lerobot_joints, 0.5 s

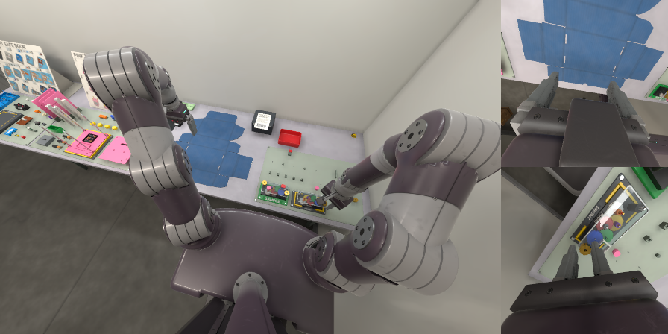R joints 12 6 40 124 0 10 29, 292 -238 73, -1 0 -100, 65 76 0, 28. L joints 33 28 3 97 0 52 -33, 417 416 213, 0 0 -100, 0 -100 0, 94. Torso joints 697. Base. Camera 7 15 752, 48 12 -87, 24 -97 0
{"right_j1.pos": 11.9, "right_j2.pos": 6.4, "right_j3.pos": 40.3, "right_j4.pos": 123.7, "right_j5.pos": -0.2, "right_j6.pos": 9.9, "right_j7.pos": 28.9, "right_grip.pos": 30, "left_j1.pos": 32.7, "left_j2.pos": 28.2, "left_j3.pos": 2.8, "left_j4.pos": 96.6, "left_j5.pos": 0.0, "left_j6.pos": 52.4, "left_j7.pos": -32.7, "left_grip.pos": 100, "t1.pos": 697.1, "forward.pos": 0.0, "left.pos": 0.0, "turn_left.pos": 0.0}

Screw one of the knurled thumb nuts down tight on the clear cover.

{"right_j1.pos": 12.1, "right_j2.pos": 6.9, "right_j3.pos": 40.3, "right_j4.pos": 122.9, "right_j5.pos": 1.4, "right_j6.pos": 10.8, "right_j7.pos": -20.7, "right_grip.pos": 30, "left_j1.pos": 32.6, "left_j2.pos": 28.3, "left_j3.pos": 2.8, "left_j4.pos": 96.5, "left_j5.pos": 0.0, "left_j6.pos": 52.5, "left_j7.pos": -32.7, "left_grip.pos": 100, "t1.pos": 697.2, "forward.pos": -0.2, "left.pos": 0.4, "turn_left.pos": 0.0}
